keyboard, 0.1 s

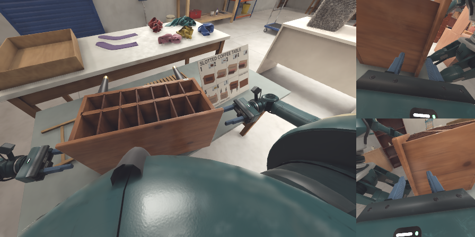R 195 400 320, -95 14 -28, -27 5 96, 56. L -397 442 159, 95 16 26, 27 -4 -96, 56. Base. Head -17 52. Camera 581, 0 79 61, 100 0 0

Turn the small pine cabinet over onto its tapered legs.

R> d3 f10 s8 k1 j2 L> d6 f1 s10 l2
